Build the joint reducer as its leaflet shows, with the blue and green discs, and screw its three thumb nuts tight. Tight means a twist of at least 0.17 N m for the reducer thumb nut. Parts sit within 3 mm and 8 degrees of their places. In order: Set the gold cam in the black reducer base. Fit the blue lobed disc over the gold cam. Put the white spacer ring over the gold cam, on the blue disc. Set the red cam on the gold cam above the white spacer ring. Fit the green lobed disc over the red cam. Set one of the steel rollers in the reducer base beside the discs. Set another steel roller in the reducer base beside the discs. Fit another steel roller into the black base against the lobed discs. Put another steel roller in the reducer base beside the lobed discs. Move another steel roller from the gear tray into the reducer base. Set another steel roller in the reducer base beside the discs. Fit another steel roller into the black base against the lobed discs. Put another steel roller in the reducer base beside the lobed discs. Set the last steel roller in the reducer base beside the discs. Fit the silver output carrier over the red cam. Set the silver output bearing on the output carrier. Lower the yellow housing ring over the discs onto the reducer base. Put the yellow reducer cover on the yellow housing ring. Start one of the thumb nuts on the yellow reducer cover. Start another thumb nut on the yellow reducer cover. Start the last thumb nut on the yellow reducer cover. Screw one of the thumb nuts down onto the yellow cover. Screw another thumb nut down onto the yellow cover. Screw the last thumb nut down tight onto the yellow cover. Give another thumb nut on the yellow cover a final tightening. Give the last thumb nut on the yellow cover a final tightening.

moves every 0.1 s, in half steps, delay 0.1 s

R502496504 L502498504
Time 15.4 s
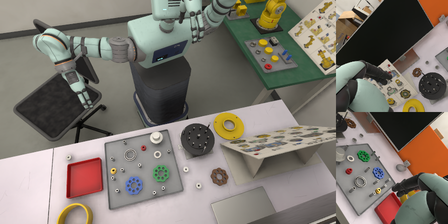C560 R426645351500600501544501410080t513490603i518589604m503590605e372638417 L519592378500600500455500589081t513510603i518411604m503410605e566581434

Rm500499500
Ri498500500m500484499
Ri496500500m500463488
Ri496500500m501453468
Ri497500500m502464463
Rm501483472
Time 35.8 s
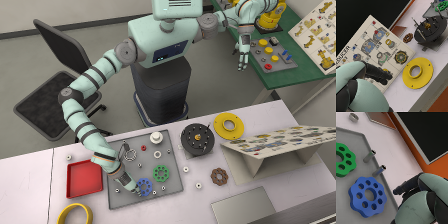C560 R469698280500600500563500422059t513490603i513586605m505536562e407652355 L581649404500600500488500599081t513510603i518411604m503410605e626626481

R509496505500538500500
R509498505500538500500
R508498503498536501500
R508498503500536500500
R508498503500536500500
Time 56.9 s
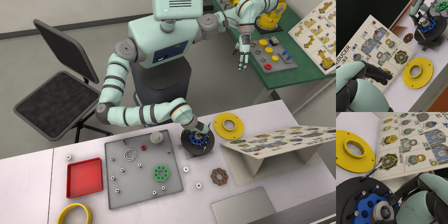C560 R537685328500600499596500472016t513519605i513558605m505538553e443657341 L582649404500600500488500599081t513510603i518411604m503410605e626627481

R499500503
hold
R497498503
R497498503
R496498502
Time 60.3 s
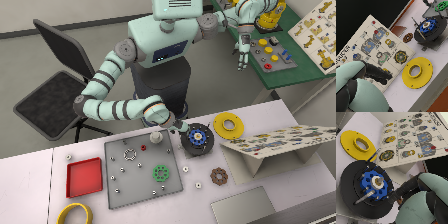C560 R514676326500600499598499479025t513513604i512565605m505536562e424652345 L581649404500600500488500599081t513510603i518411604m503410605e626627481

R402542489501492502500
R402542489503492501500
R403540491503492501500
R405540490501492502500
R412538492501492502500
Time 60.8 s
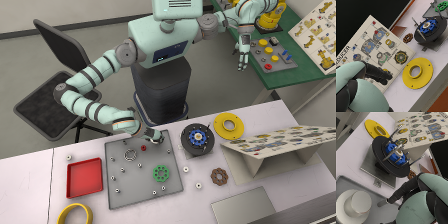C560 R487688323501600499599499486025t513513605i512565605m505536562e402651359 L581649404500600500488500599081t513510603i518411604m503410605e626627481

R437534494
R464530498501498502500
R485518500501498502500
hold
hold
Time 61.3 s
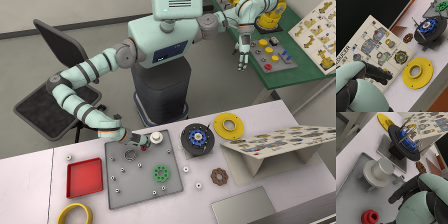C560 R475696322500600500600500490025t513513605i512565605m505536562e394647366 L581649404500600500488500599081t513510603i518411604m503410605e626627481

R499496503
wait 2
R499514503t500502500i501499500
R499532503t500506499i501494499
R499534503t500503500i500498500
R499528503t500503499i500498500
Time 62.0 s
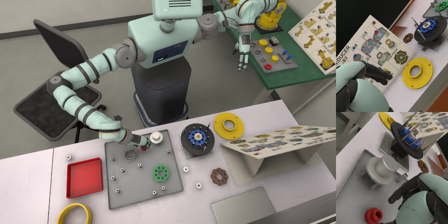C560 R475699322500600500599500490022t513515605i513563605m505536562e394649366 L581649404500600500488500599081t513510603i518411604m503410605e626627481

R499514503t500506499i500495499m500500499
Rt499500500i499500500m500500501
Ri500501500
hold
hold
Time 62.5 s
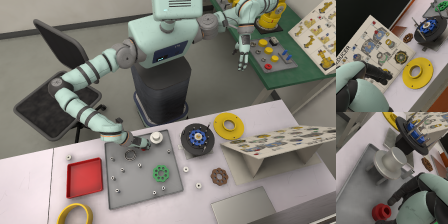C560 R475704322500600500599500490017t513518604i513561605m505536562e394651366 L581649404500600500488500599081t513510603i518411604m503410605e626627481

Rt500499500
R501496502
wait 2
Rt500503500i499499500
Rt500505500i499496500
Rt500505500i500496500
Rt500505500i500496500
Rt500504500i500496500
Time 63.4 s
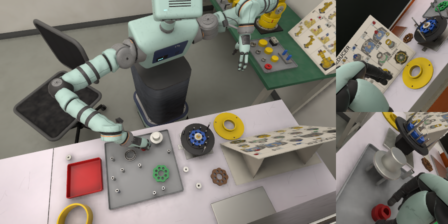C560 R475704322500600500599500490014t513521604i512559605m505536563e395651366 L581649404500600500488500599081t513510603i518411604m503410605e626627481

Rt500504500i500496500
Rt500504500i500496500
Rt500504500i500496500
Rt500504500i500496500
R501490502t500502499i500498499
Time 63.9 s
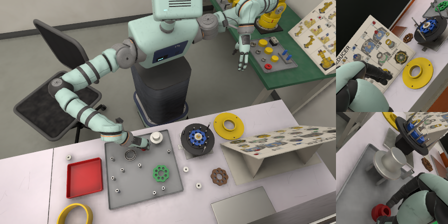C560 R475704322500600500599500490007t513526605i513554605m505536563e395651366 L581649404500600500488500599081t513510603i518411604m503410605e626627481

R502470504t500507498i501493498m500500498
R504450505500504500500t501512496i502488496m500500497
R515430505500510500500t501513496i502488496
R529418507499518498500t502514496i502488496m500500497
R544426507499526498500m500500497
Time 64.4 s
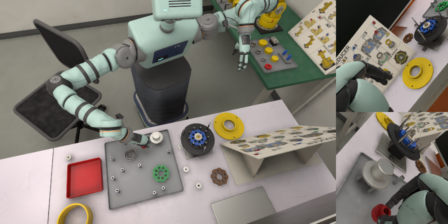C560 R477694322500600500599500486004t513527604i513552605m505536560e395647366 L581649404500600500488500599081t513510603i518411604m503410605e626627481

R556442509500530500500
R560454509500534500500t501513496m500500497
R560462509499536498500
R559464510499534498500
R559466510499534498500m500500498
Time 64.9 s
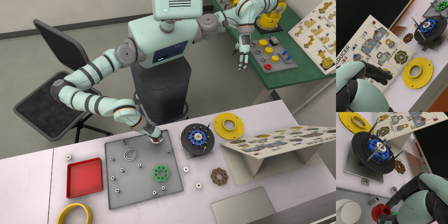C560 R492679324500600500591500458004t513527604i513552605m506537556e403646358 L581649404500600500488500599081t513510603i518411604m503410605e626627481

R560466509499536498500
R560466509500536500500
R559466510500534500500m500501498
R559466510499534498500
R559466510499534498500
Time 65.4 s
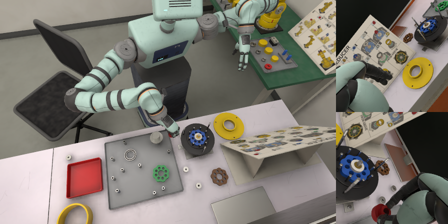C560 R508671325499600500572501431004t513528604i513552605m506537554e420645348 L581649404500600500488500599081t513510603i518411604m503410605e626627481

R559468512499534498500
R559470510499536498500
R559474510500536500500
R559486510500534500500
R556502509499532498500
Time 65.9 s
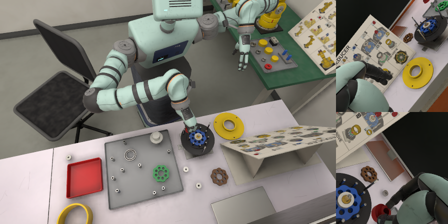C560 R525663327499600500546501411005t513528604i513552605m506538553e442636343 L581649404500600500488500599081t513510603i518411604m503410605e626627481

R547532508499528498500
R535556507499522498500
R519556503499512498500
R505544502
R496524502
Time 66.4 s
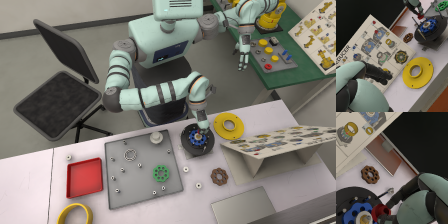C560 R537673329500600501524501403005t513528604i513552605m506538553e457636342 L582650404500600500488500599081t513510603i518411604m503410605e626627481

hold
hold
hold
hold
hold
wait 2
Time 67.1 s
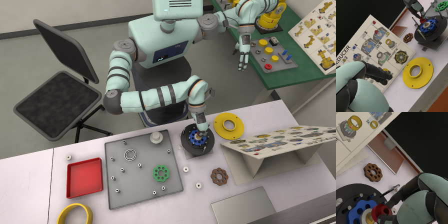C560 R537676329500600500524500403005t513528604i513552605m506538553e457638342 L582649404500600500488500599081t513510603i518411604m503410605e626627481

hold
R496506500
R497512499
R498512501
R499508503
R499504503
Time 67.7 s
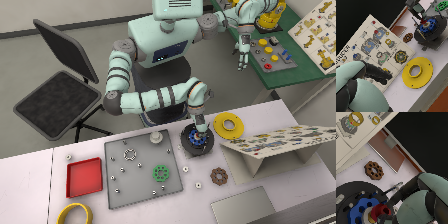C560 R537679329500600500524500403005t513527604i513552605m506538553e456640341 L582649404500600500488500599081t513510603i518411604m503410605e626627481

R498504501
hold
hold
hold
R496508502
R496516502
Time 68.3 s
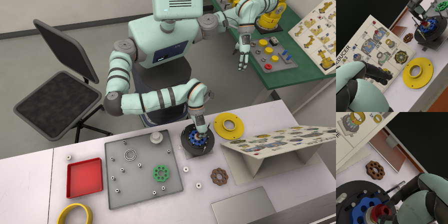C560 R537680329500600500524500403005t513527604i513552605m506538553e456640341 L582649404500600500488500599081t513510603i518411604m503410605e626627481

R498510501
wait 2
Rt501510497i501491498
Rt500503499i500497499
Rt500499500i500501500
Rt500499500
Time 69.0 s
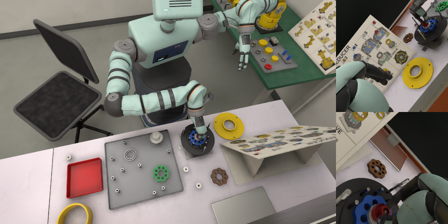C560 R537683329500600500524500403006t513527604i513553605m506538553e456642341 L582649404500600500488500599081t513510603i518411604m503410605e626627481

Rt500498500i500502500
Rt500498500i500502500
Rt500497500i500503500
R498490501t500497500i500502500
R499470503t500497500i500501500m500499504
R497450503m500500505
R496444502m500500505
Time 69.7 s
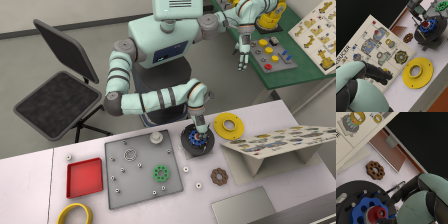C560 R537679329500600500524500403012t513522605i513557605m506537555e456640341 L582649404500600500488500599081t513510603i518411604m503410605e626627481

R498450501m500500505
R498470501i500501500m500500504
Rm500499503
Rm499500502
hold
R496496502t500497500i500503500
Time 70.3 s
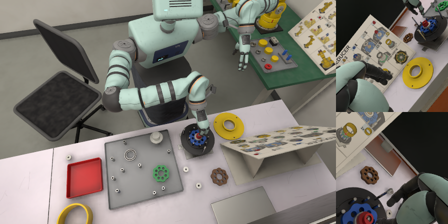C560 R537671328500600500524500403013t513521605i513558605m505536562e456635342 L582649404500600500488500599081t513510603i518411604m503410605e626627481

R489488494t500491500i500508500m500500501
R476486484500496500500t500486500i500513500
R457506466500488500500t500483500i500517500
R439530448500484500500t500481500i500518500
R429542441500484500500t500481499i500517499
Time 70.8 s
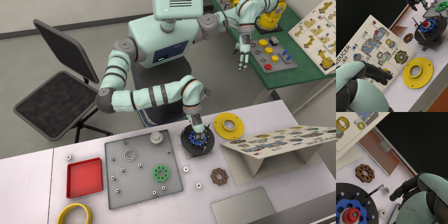C560 R530672323500600500530500405036t512506605i513574605m505537563e450637342 L582649404500600499488501599081t513510603i518411604m503410605e626627481

R427544442499484498500t500486498i500512498
R430544443500482500500
R430542443498482501500
R430542443498482501500
R432542442500484500500
